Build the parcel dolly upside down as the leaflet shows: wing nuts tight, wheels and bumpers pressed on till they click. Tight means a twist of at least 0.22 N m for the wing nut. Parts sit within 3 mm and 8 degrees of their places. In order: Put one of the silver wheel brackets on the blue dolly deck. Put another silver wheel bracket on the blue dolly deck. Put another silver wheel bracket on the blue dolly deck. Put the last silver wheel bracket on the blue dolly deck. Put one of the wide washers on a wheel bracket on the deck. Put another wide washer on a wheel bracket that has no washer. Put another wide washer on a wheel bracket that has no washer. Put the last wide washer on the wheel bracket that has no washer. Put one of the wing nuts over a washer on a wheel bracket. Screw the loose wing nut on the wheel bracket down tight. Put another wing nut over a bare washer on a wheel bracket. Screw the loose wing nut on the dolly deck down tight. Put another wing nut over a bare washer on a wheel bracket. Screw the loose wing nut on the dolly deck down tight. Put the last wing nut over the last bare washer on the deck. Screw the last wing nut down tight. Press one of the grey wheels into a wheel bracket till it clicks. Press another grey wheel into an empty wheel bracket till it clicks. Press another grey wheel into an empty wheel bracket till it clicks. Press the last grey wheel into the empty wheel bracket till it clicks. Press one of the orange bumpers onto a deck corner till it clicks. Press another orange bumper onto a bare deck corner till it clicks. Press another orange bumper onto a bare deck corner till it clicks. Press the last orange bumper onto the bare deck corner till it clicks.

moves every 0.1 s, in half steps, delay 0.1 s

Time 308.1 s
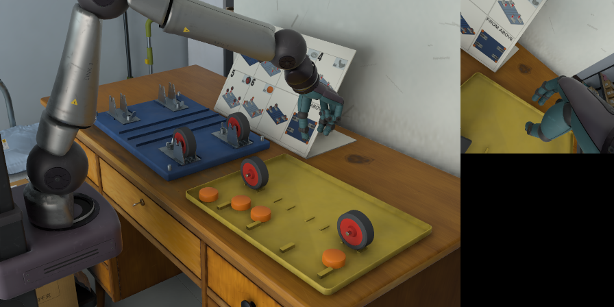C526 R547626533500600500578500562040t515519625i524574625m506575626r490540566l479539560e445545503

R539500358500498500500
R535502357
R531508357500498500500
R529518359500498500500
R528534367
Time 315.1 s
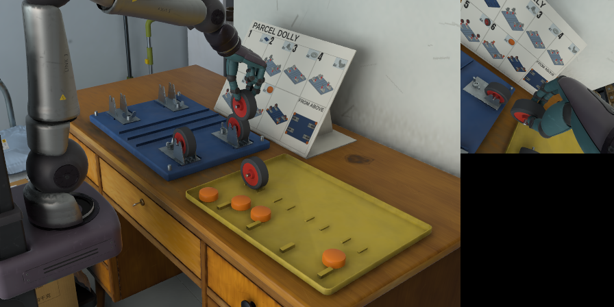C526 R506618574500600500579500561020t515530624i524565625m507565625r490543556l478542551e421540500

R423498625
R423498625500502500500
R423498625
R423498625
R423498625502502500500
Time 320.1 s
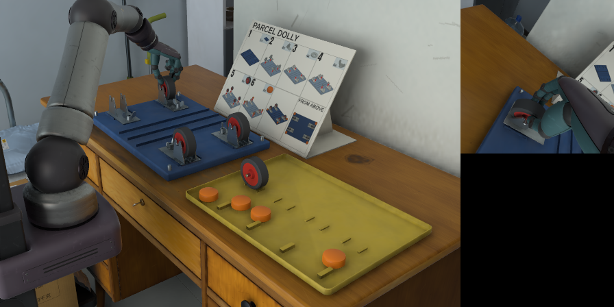C526 R450641667501600501581498559020t516530624i524565625m507565625r490543556l478542551e424571562

R501490496
hold
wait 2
R499490496t501513497i499493498m499494498
Rt499500500i500499500m500499500
R499490496t500498500i500502500m500502500
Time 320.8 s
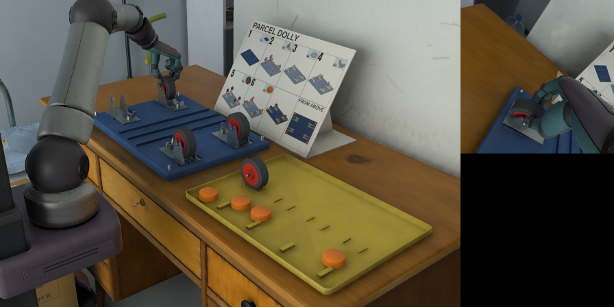C526 R450641667501600500581499559021t516529624i524565625m507565625r490543556l478542551e424570561

Rt500496500i500504500m500504500
Rt500493499i500506499m500506499r500499502l500499501
Rt500494500i499506500r500500504l500500503
R500500498t499497500i499502500r500499504l500499503
Rr500497504l501497504
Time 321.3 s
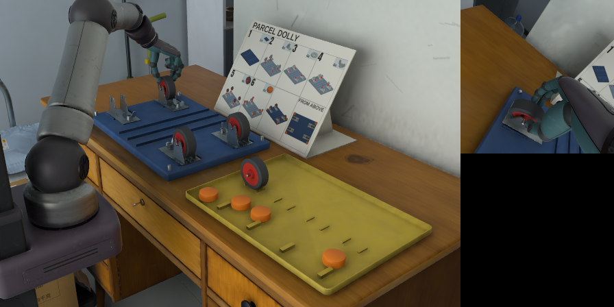C526 R450640667501600500581499559035t516522624i524572625m507572625r490543558l478541553e424570561

R500494498i500499500r500497504l501498504
R501474496r500499505l501499503
R504454488
R520444456r500500502l500500502
R537446420t500498500i500502500m500502500r500500501
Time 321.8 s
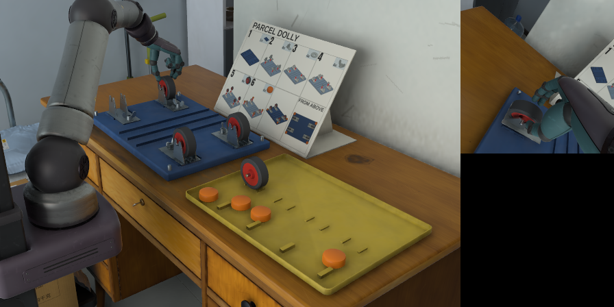C526 R450637667501600500581499559036t515521624i524572625m507572625r490540565l479539558e424569561

R553460390e523422406
R562474373
R564486367500498500500
R565492363
R565496363
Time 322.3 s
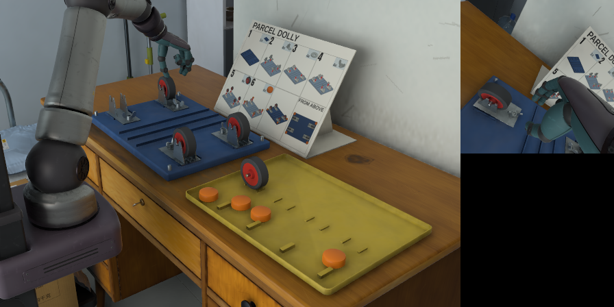C526 R460630648501600501581499559040t515520624i524574625m507574625r490540566l478539559e428555543

R565498361
R565500361500498502500
R565500361
R565498363
R565498363
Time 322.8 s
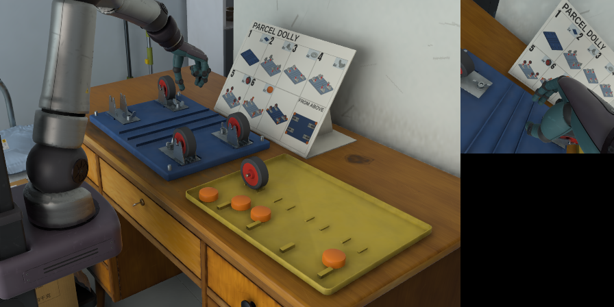C526 R473630621501600501580499560040t515520624i524574625m507574625r490540566l478539559e428545523

R565498363
R567500364
R567500364500498500500
R565500363
R565498363
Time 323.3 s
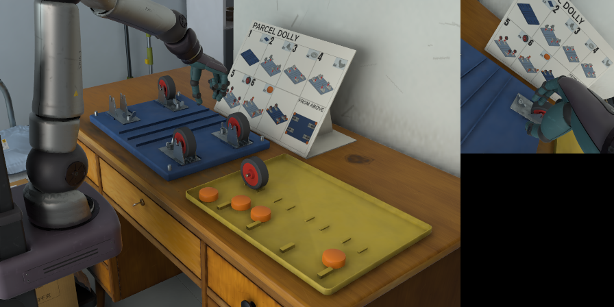C526 R486630594500600501580499560040t515520624i524574625m507574625r490540566l478539559e424541507

R565498363
R567498364500498500500
R567500364
R567502364
R565508363
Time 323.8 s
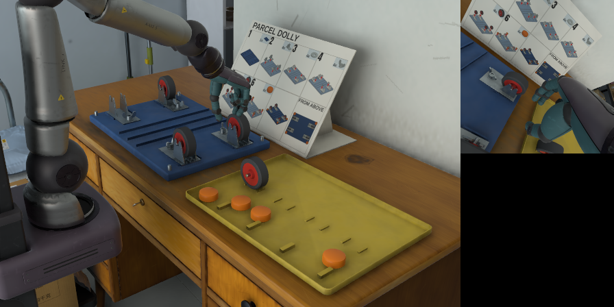C526 R500630568500600501579499561040t515520624i524574625m507574625r490540566l478539559e418540498

R564518369498498500500
R559532381
R542548413
R525554447
R509544475
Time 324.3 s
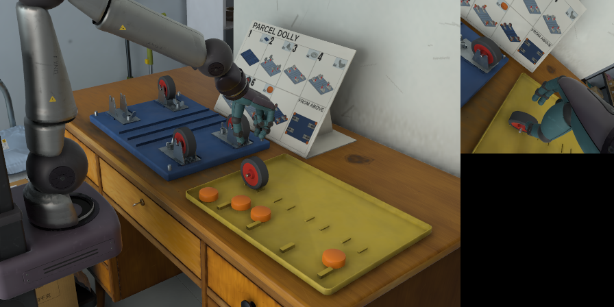C526 R512634544500600500579500562040t515520624i524574625m507574625r490540566l478539559e420540498

hold
hold
hold
R500500498
hold
